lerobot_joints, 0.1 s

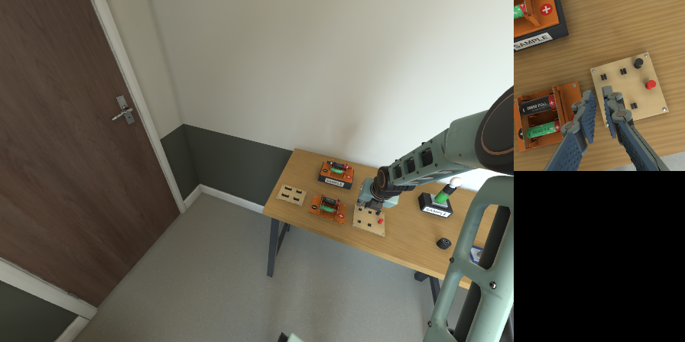R joints -7 34 3 111 -19 8 20, 614 90 99, 46 5 -89, 12 -99 0, 13. Torso joints 336. Base. Camera -9 179 699, 63 39 -67, 53 -85 0
{"j1.pos": -7.4, "j2.pos": 33.7, "j3.pos": 2.6, "j4.pos": 110.6, "j5.pos": -18.9, "j6.pos": 8.4, "j7.pos": 20.4, "grip.pos": 9, "t1.pos": 336.2, "forward.pos": 0.0, "left.pos": 0.0, "turn_left.pos": 0.0}

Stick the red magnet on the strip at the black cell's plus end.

{"j1.pos": -2.2, "j2.pos": 34.6, "j3.pos": 1.7, "j4.pos": 114.0, "j5.pos": -20.6, "j6.pos": -0.3, "j7.pos": 17.6, "grip.pos": 9, "t1.pos": 336.2, "forward.pos": 0.0, "left.pos": 0.0, "turn_left.pos": 0.0}
